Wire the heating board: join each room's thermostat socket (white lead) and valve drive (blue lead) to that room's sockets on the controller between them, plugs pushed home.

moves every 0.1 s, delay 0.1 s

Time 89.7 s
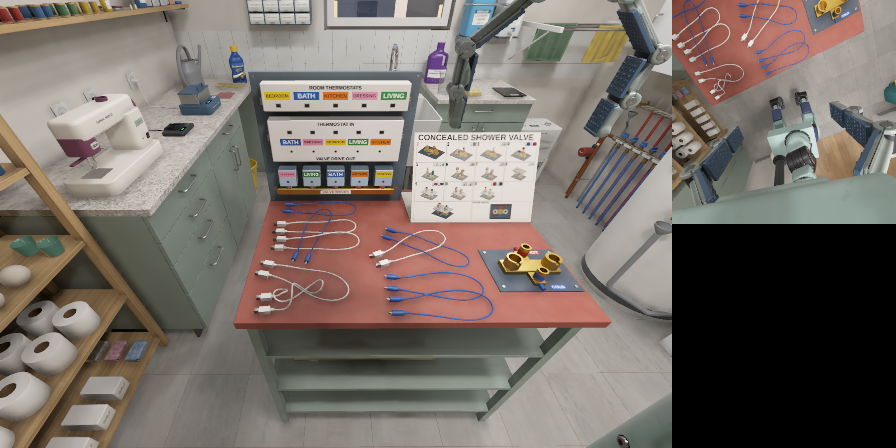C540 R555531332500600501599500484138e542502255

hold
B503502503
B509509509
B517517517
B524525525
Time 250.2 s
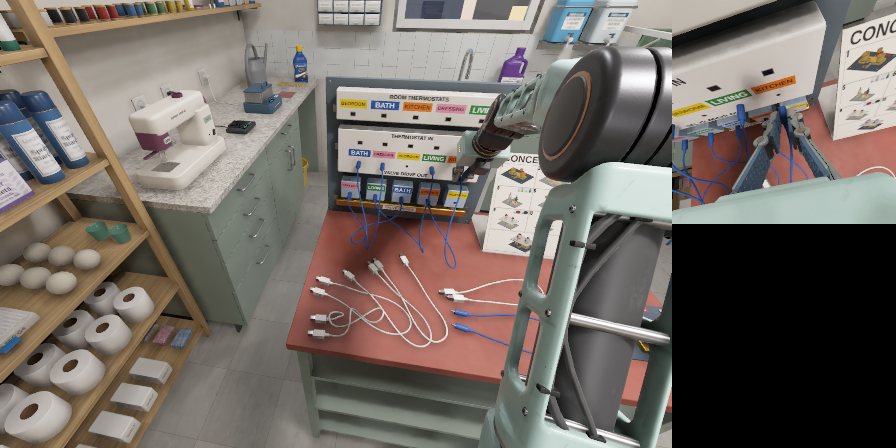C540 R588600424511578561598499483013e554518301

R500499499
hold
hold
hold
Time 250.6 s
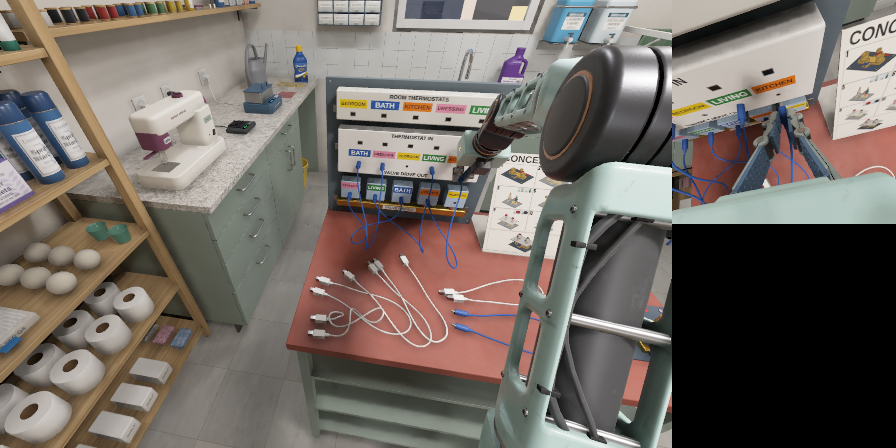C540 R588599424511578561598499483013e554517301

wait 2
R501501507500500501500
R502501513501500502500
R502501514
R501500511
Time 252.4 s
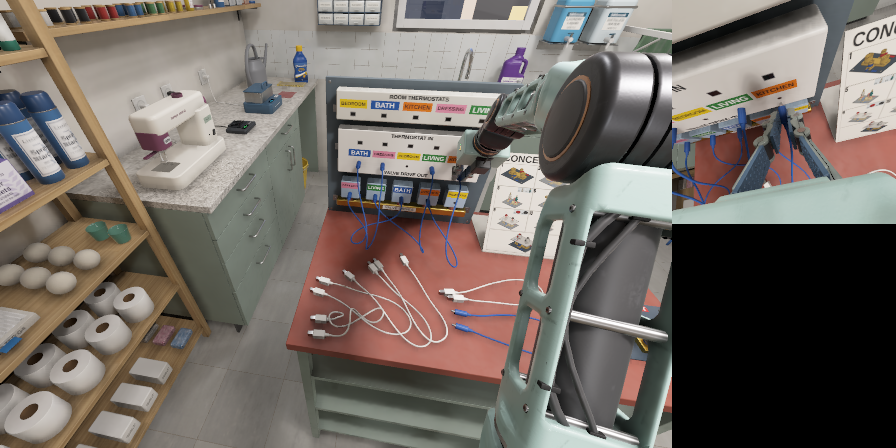C540 R588600426510578562598501483013e555519302

R501498507496499499500
R501499509
R501500509
R502500506
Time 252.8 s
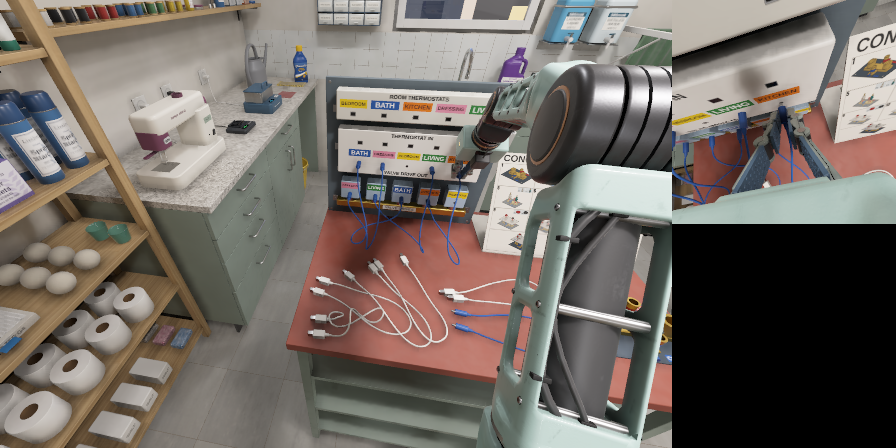C540 R588599429510580559599500484013e555521307

hold
hold
hold
R499501497
R498501490
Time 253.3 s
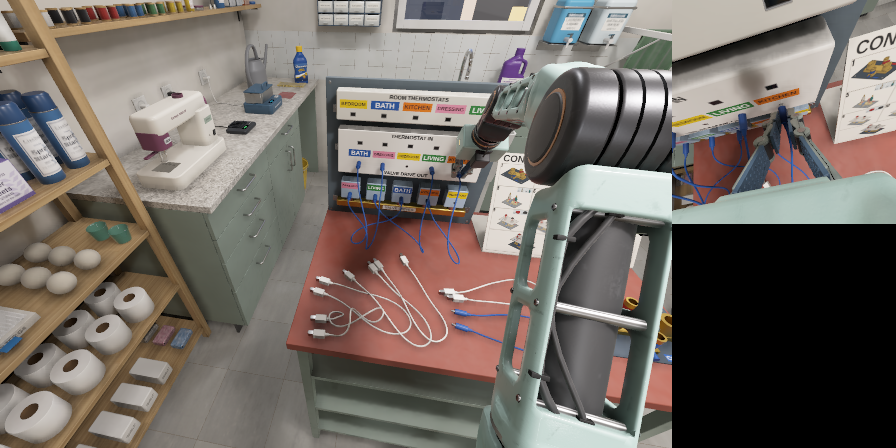C540 R588599429510580559599500484013e555521306

R498501489
hold
hold
hold
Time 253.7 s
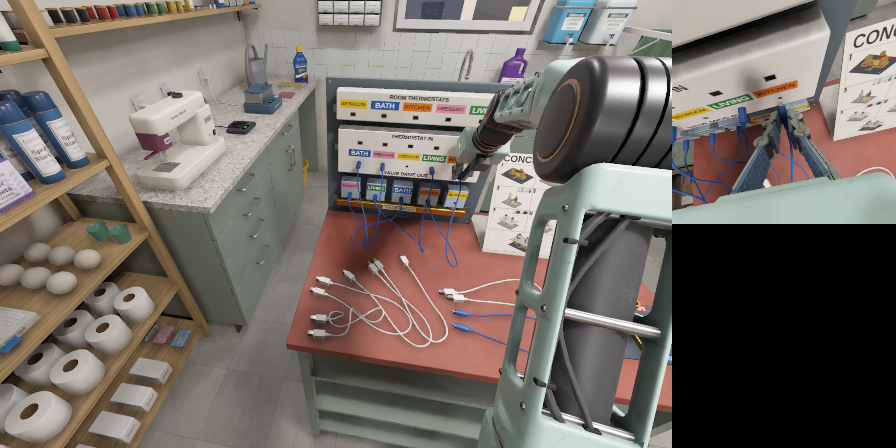C540 R588599426510580559599500484013e555519304

hold
R501500503499500501500
R501500507
R502501509
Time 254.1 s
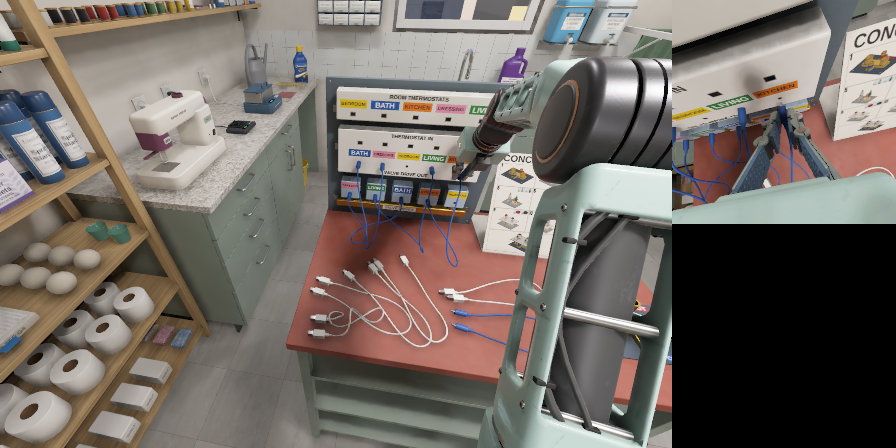C540 R588599427509581558599500484013e556521305

R501500509
R501500507
hold
hold
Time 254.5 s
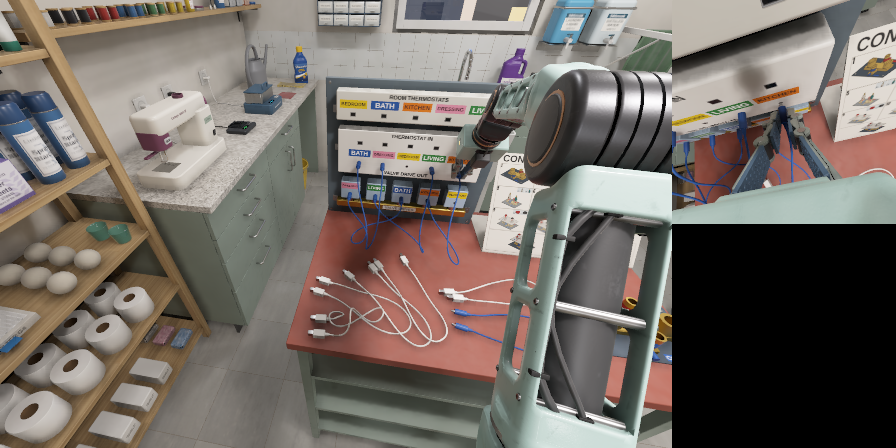C540 R588599429509581558599500484013e556522307

R500500498
R498500491
R498499490
R499498495
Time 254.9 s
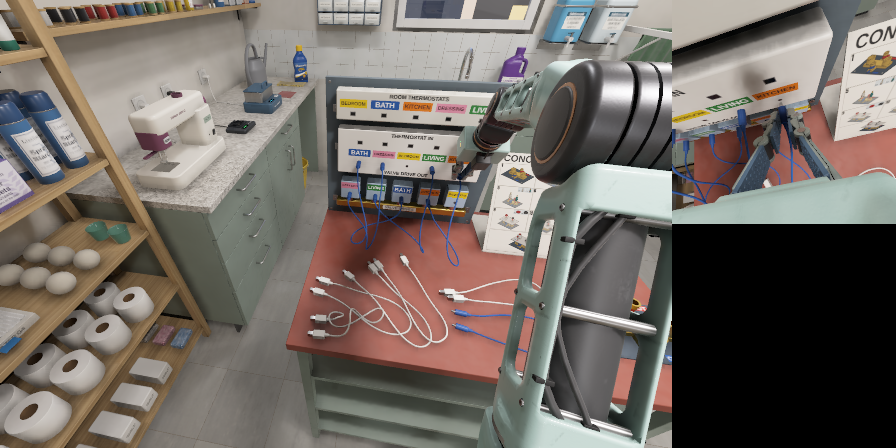C540 R588599426510580559599500484013e555520304

hold
hold
hold
R500500502499500500500
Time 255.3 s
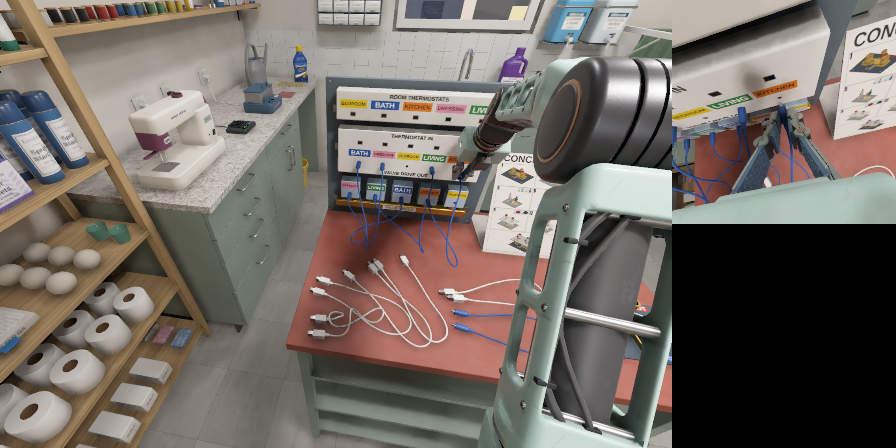C540 R588599425509581559599500484013e555520304

R501501506498500500500
R502500509
R502500509
R501500506
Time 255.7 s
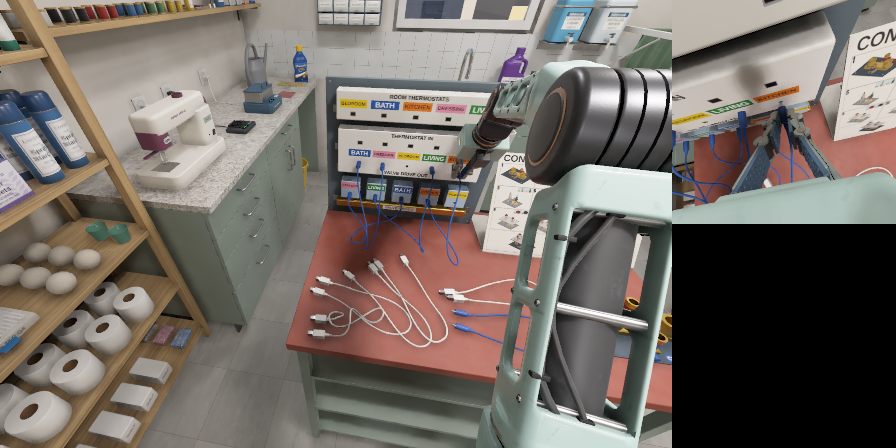C540 R588599428509582557599500484013e556522307

hold
hold
R500500500
R500499497
R500499496
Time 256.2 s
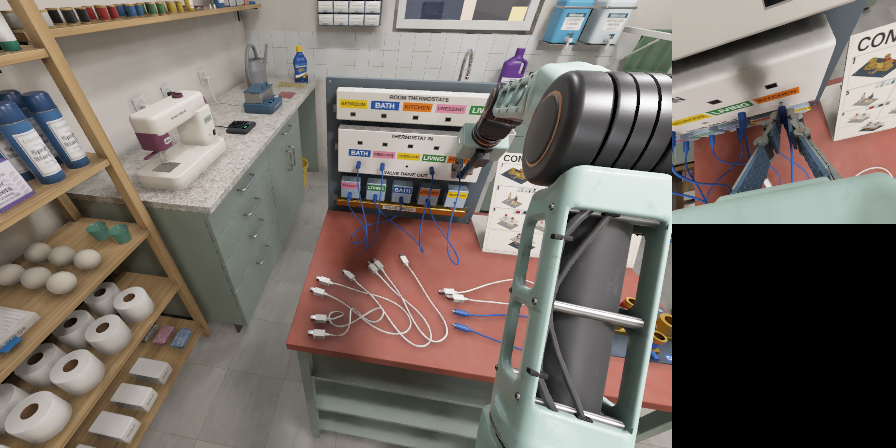C540 R588599428509582557599500484013e555521306

R500499498
R501500504
R501500507
R501500505
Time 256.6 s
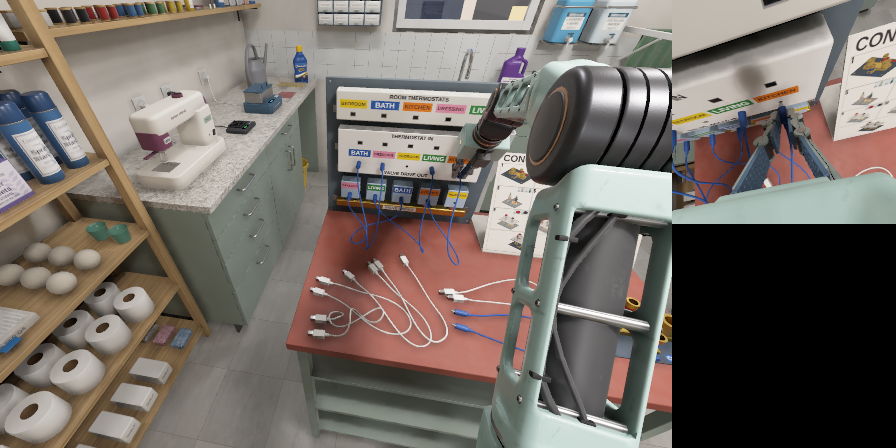C540 R588599428509582557599500484013e556522307

hold
hold
R501500508
R501501512502501500500
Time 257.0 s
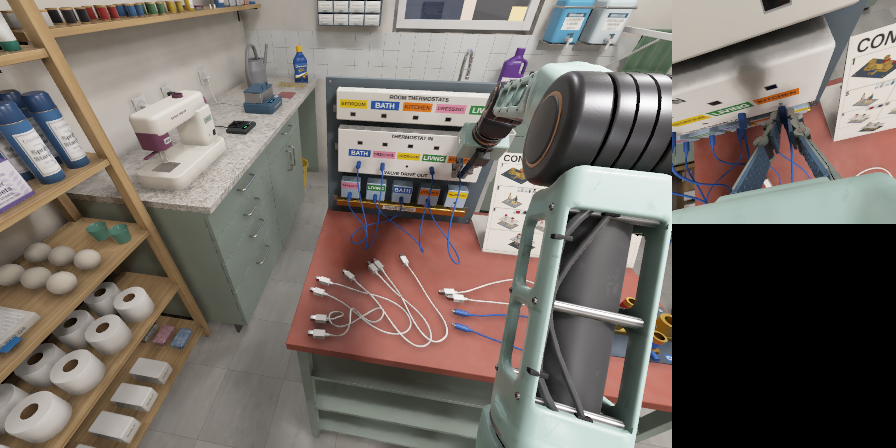C540 R589599429509582556599500484013e556523308

R501502512
R502502512
hold
hold
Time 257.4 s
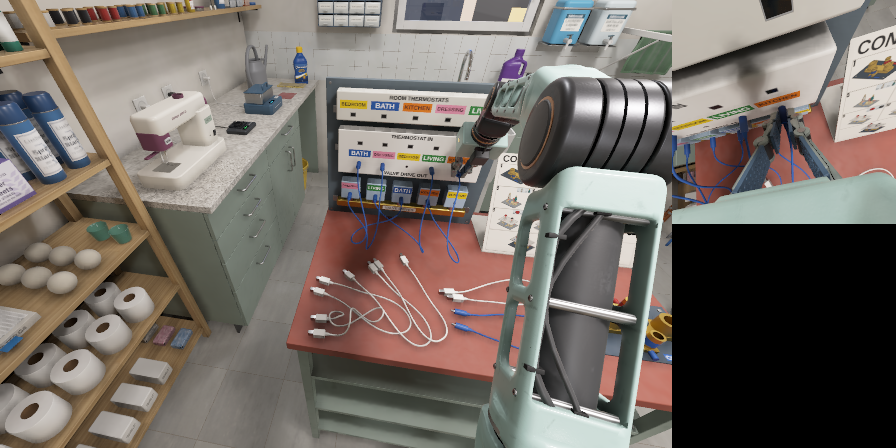C540 R589599431509582557599501483013e556524310

hold
R501502507
R500501503
R500501499
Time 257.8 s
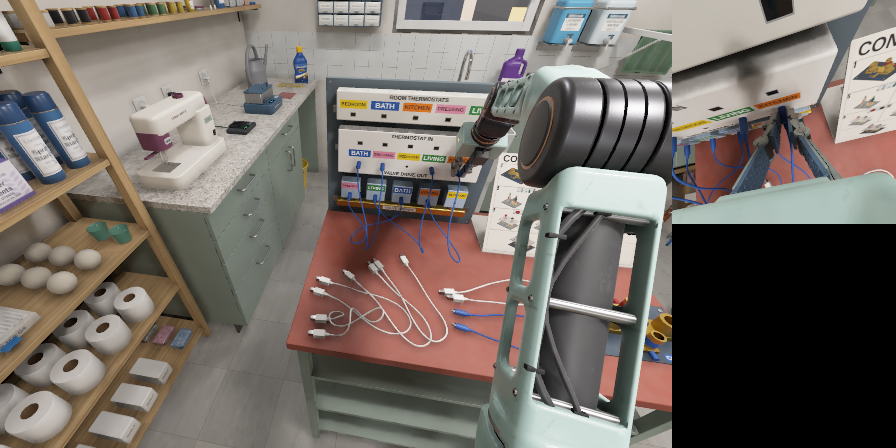C540 R589599430510581557598501483013e556523309

R499501498
hold
hold
R500500498500500500510
hold
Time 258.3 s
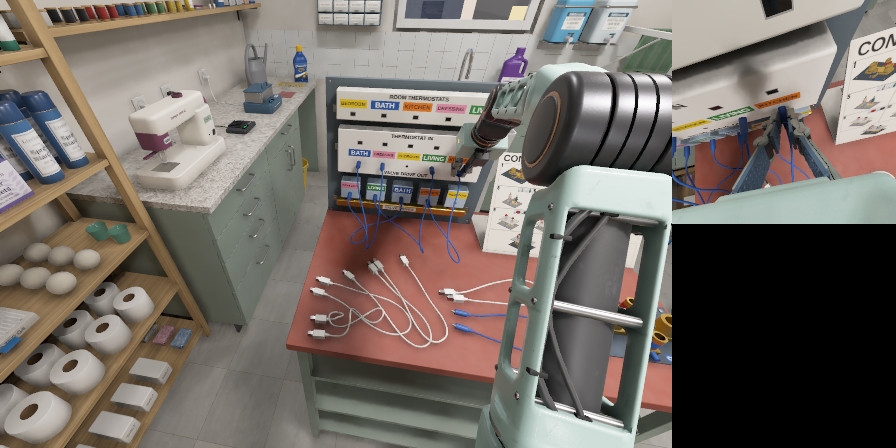C540 R589599430510581558598500483013e556522307

hold
R500500500
R499498499
R498487492499499500500
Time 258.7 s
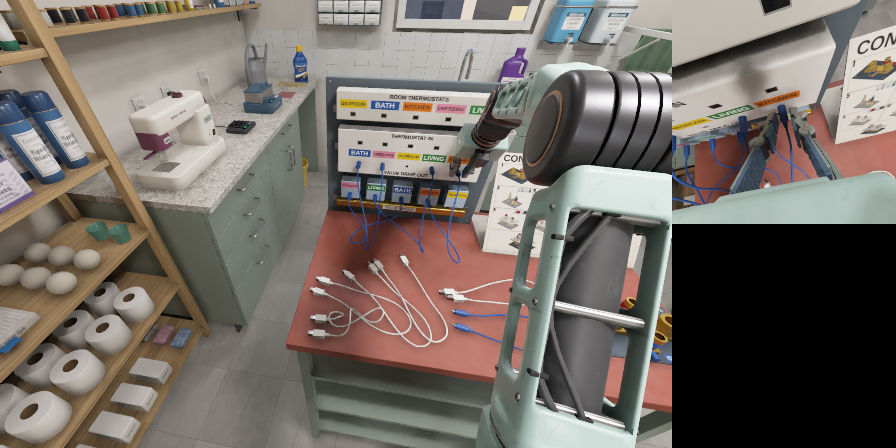C540 R588599429510581558598500483023e555522307

R498478481498497499500
R499490467493492498500
R499510456488486497500
R499524454486480498500
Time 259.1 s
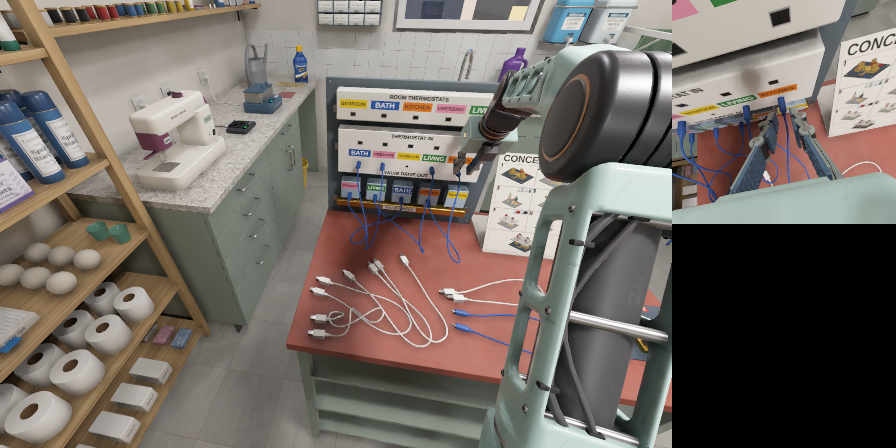C540 R588595419507584553600497492023e556517299

R500528455486476499500
R500530456487473501500
R500529457489472504500
R499528457491471506500
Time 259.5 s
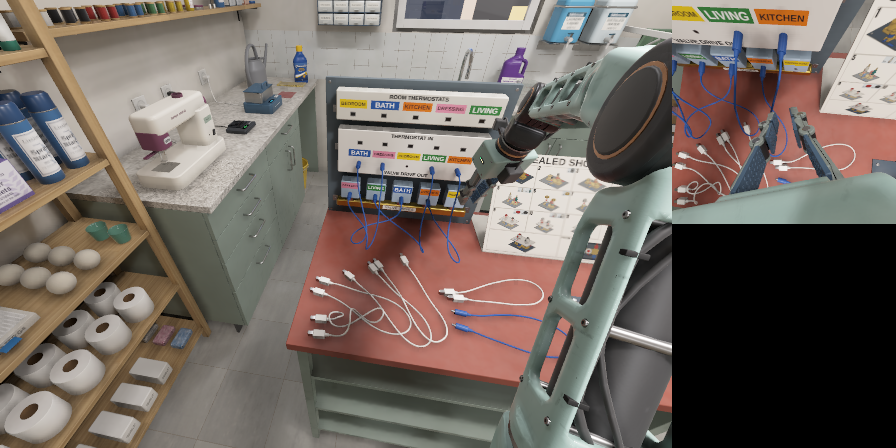C540 R588606399492593536596497528023e564516295

R499527457494470508500
R499526459498470510500
R499525460501472511500
R499525460505473512500
